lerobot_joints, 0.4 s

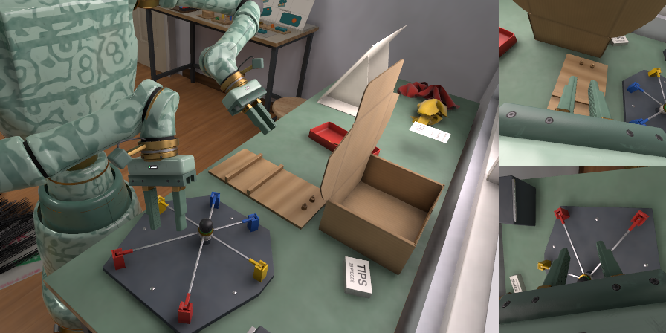R joints 66 20 -70 102 87 -142 14, 525 -119 128, 39 -28 -88, -90 -32 -30, 44. L joints 81 64 -102 134 30 -83 -63, 500 249 161, 82 0 -57, 1 -100 1, 20. Torso joints 299. Base. Camera 863 -413 596, -42 68 -60, 81 58 9
{"right_j1.pos": 65.8, "right_j2.pos": 20.1, "right_j3.pos": -69.5, "right_j4.pos": 101.7, "right_j5.pos": 87.2, "right_j6.pos": -142.3, "right_j7.pos": 14.0, "right_grip.pos": 40, "left_j1.pos": 80.5, "left_j2.pos": 63.6, "left_j3.pos": -101.7, "left_j4.pos": 134.2, "left_j5.pos": 29.8, "left_j6.pos": -82.8, "left_j7.pos": -62.5, "left_grip.pos": 18, "t1.pos": 298.6, "forward.pos": 0.0, "left.pos": 0.0, "turn_left.pos": 0.0}

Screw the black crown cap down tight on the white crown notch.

{"right_j1.pos": 64.1, "right_j2.pos": 27.8, "right_j3.pos": -71.7, "right_j4.pos": 112.0, "right_j5.pos": 76.8, "right_j6.pos": -137.8, "right_j7.pos": -3.2, "right_grip.pos": 40, "left_j1.pos": 80.5, "left_j2.pos": 63.6, "left_j3.pos": -101.7, "left_j4.pos": 134.2, "left_j5.pos": 29.8, "left_j6.pos": -82.9, "left_j7.pos": -62.5, "left_grip.pos": 18, "t1.pos": 298.6, "forward.pos": -0.1, "left.pos": 0.2, "turn_left.pos": 0.0}
